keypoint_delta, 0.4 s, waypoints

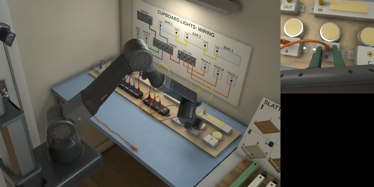R 289 1177 1247, 31 83 47, 83 0 -55, 24. Camera 1233, 1 61 79, 100 -1 0

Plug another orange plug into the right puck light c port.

R487475485500500498500500498
